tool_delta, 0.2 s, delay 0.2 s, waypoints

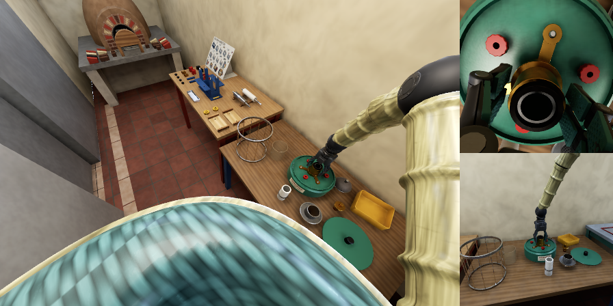R 516 780 485, 0 100 0, 56 0 -83, 71. Base. Camera 1621, 0 80 61, 100 0 0

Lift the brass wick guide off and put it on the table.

R500500509500500499500
